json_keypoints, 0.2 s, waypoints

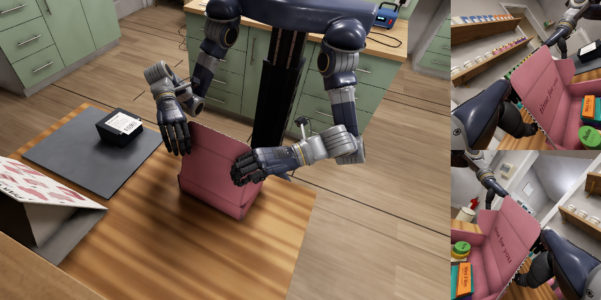R 542 -97 1049, 36 39 -85, 58 62 53, 59, tips 14 9 124, 21 83 126, 4 83 126, -13 83 122, -28 86 109. L 556 104 1048, 32 -43 -85, -51 68 -53, 59, tips 15 -10 124, 21 -83 126, 4 -83 125, -13 -84 121, -28 -86 109. Base. Camera 972 226 1609, -62 -28 -73, -44 90 4
{"right": {"points": [498.2, -142.9, 1150.4, 518.8, -120.8, 1027.8, 564.7, -72.4, 1069.5], "thumb": [14.2, 9.5, 124.4], "index": [21.3, 83.3, 125.5], "middle": [4.4, 83.0, 125.8], "ring": [-12.6, 83.4, 121.9], "little": [-27.6, 86.2, 109.5]}, "left": {"points": [517.6, 155.4, 1149.7, 535.6, 130.7, 1027.1, 575.5, 77.3, 1069.1], "thumb": [14.9, -9.5, 124.3], "index": [21.3, -83.4, 125.5], "middle": [3.8, -83.0, 125.4], "ring": [-12.9, -84.0, 121.4], "little": [-27.8, -85.7, 108.9]}, "base": [0.0, 0.0, 0.000]}

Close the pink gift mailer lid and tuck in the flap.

{"right": {"points": [486.7, -133.1, 1140.9, 507.5, -110.6, 1018.5, 552.8, -62.6, 1059.7], "thumb": [15.1, 10.2, 124.5], "index": [21.3, 82.8, 125.5], "middle": [4.4, 83.2, 125.8], "ring": [-12.5, 83.6, 121.9]}, "left": {"points": [505.0, 146.4, 1141.1, 523.3, 121.7, 1018.7, 562.8, 68.4, 1060.4], "thumb": [14.5, -10.3, 124.3], "index": [20.3, -83.4, 125.6], "middle": [3.9, -83.8, 125.4], "ring": [-12.8, -84.2, 121.4], "little": [-27.5, -85.1, 108.9]}}
